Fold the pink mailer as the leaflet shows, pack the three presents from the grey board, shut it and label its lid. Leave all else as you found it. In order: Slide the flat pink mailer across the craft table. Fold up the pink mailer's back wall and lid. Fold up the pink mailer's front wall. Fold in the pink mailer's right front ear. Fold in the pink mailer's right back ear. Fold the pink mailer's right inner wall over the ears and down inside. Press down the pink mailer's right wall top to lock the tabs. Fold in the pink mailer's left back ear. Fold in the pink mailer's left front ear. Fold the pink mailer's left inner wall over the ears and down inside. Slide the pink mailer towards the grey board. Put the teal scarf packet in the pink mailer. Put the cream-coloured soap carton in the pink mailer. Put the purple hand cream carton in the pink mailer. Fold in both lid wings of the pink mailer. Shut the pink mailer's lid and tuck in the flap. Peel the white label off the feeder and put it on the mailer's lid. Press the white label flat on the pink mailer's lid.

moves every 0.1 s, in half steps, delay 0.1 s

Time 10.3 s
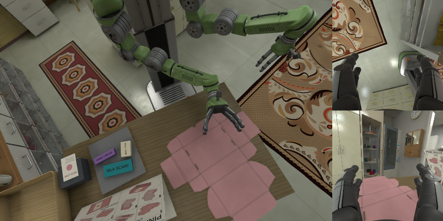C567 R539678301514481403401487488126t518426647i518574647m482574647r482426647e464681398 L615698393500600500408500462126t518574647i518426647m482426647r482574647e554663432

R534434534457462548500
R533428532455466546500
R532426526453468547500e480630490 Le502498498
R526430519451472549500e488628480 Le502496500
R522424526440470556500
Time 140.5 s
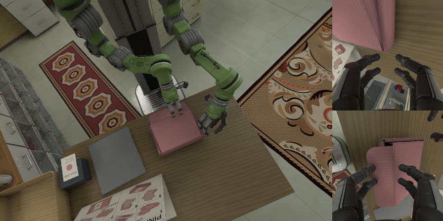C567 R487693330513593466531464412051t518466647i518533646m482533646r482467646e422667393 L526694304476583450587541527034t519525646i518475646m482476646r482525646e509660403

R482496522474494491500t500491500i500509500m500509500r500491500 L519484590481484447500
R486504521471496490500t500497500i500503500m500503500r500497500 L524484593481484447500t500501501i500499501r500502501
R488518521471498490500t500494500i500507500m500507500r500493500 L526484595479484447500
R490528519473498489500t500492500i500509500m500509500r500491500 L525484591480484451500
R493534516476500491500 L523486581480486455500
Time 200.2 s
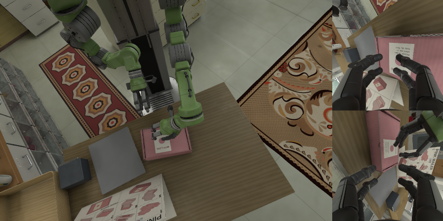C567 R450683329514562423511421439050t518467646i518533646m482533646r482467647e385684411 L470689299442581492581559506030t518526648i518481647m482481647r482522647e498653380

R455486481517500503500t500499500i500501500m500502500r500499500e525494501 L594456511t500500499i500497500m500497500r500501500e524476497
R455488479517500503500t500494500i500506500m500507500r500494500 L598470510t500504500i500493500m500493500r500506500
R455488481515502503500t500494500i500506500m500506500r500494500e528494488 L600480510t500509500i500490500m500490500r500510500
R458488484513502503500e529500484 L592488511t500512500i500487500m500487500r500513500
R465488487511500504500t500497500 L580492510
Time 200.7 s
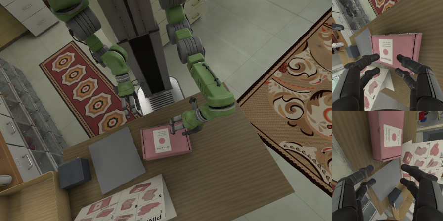C567 R439680324512573432512431428064t518460647i518540646m482540647r482461647e390682412 L495678302441581492580559506041t518529647i518472647m482472647r482528647e509645379

R476492493509500502500 L553496507
L522498506
hold
hold
hold
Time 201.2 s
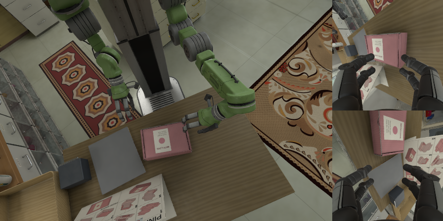C567 R434679322511577437513436424070t518457646i518543646m482543646r482457647e393681410 L507677303441581492580559506060t518538647i518462647m482462647r482537647e514641378

hold
hold
R501500504 L498500502
hold
hold
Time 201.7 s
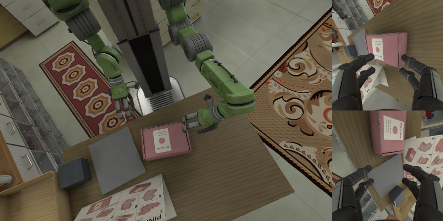C567 R434679322511577437513436424070t518457646i518543646m482543646r482457647e393681410 L507677303442581492581559506060t518538647i518462647m482462647r482538647e514642378

hold
hold
hold
hold
hold
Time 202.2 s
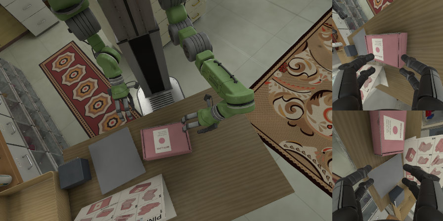C567 R434679323511577437513436424070t518457646i518543646m482543646r482457647e393681410 L506677303442581492581559506060t518538647i518462647m482462647r482538647e514642378

hold
hold
hold
hold
hold
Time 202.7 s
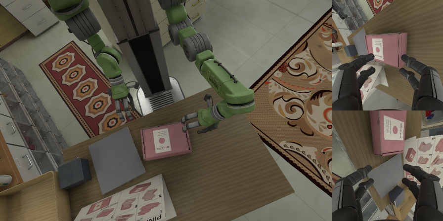C567 R434679323511577437513436424070t518457646i518543646m482543646r482457647e393681410 L507677303442581492581559506060t518538647i518462647m482462647r482538647e514642378

done
